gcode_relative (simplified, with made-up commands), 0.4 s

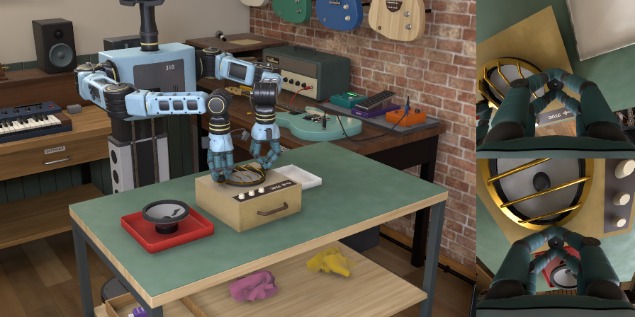R 584 -55 124, -1 0 -100, 97 -24 0, 0, tips 19 -5 131, 19 6 132, -19 6 131, -19 -4 130. L 582 111 123, 0 0 -100, 36 93 0, 0, tips 19 2 130, 19 -5 130, -19 -3 130, -19 4 130. Base. Camera 1906 -893 770, -77 53 -36, 57 82 -1

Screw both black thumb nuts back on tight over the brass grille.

T1 G91 G1 X0.4 Y0.3 Z0.3 A-0.1 B-0.1 C-47.3 S0.0
T1 M100 (thumb) 0.0 4.4 -2.5
T1 M100 (index) 0.0 -7.4 -5.1
T1 M100 (middle) 0.0 -7.0 -4.8
T1 M100 (ring) 0.0 6.3 -4.4
T2 G91 G1 X-0.3 Y0.1 Z-0.3 A-0.1 B0.0 C-47.8 S0.0
T2 M100 (ring) 0.0 1.0 0.7
